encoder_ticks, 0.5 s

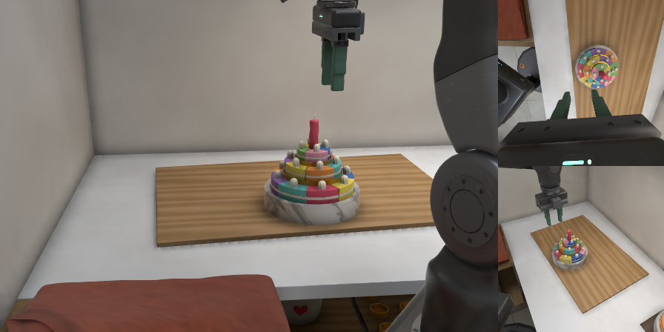R joints 27 20 88 0 73 -75, 408 -255 269, 0 0 -100, 73 -68 0, 40. Torso joints 445. Base. Camera -46 599 462, 56 -76 -34, -80 -59 0
2361,2271,3046,2048,2874,1199,40,445,0,0,2048

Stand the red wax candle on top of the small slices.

2351,2205,3101,2048,2886,1209,40,445,0,0,2048
